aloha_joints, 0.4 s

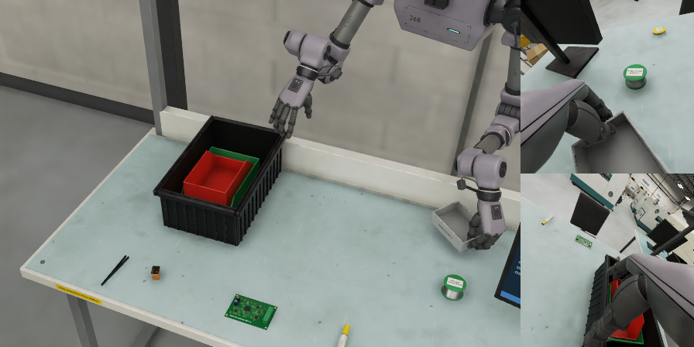R joints 14 17 124 -164 99 -170, 478 -203 283, 0 1 -100, 100 0 0, 96, tips 15 -12 123, 26 105 124, 5 106 125, -16 106 122, -40 102 103. L joints -13 7 107 -12 -71 66, 389 344 63, 9 -26 -96, -55 -82 17, 0, tips 15 -39 124, 21 -53 126, 5 -52 124, -11 -49 122, -28 -49 110. Torso joints 620. Base. Camera 1756 657 1370, -61 -47 -64, -61 79 0
[-0.230, 0.121, 1.875, -0.206, -1.242, 1.151, 0.00, 0.015, -0.039, 0.124, 0.021, -0.053, 0.126, 0.005, -0.052, 0.124, -0.011, -0.049, 0.122, -0.028, -0.049, 0.110, 0.248, 0.297, 2.157, -2.860, 1.734, -2.975, 1.00, 0.015, -0.012, 0.123, 0.026, 0.105, 0.124, 0.005, 0.106, 0.125, -0.016, 0.106, 0.122, -0.040, 0.102, 0.103, 0.620, 0.000, 0.000, 0.000]

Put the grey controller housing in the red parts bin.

[-0.138, 0.161, 2.097, -0.160, -1.564, 1.122, 0.00, 0.022, -0.081, 0.098, 0.019, -0.025, 0.111, 0.005, -0.044, 0.120, -0.010, -0.041, 0.118, -0.029, -0.049, 0.110, 0.249, 0.296, 2.157, -2.860, 1.734, -2.976, 1.00, 0.015, -0.012, 0.123, 0.026, 0.105, 0.124, 0.005, 0.106, 0.125, -0.016, 0.106, 0.122, -0.040, 0.102, 0.103, 0.620, 0.000, 0.000, 0.000]
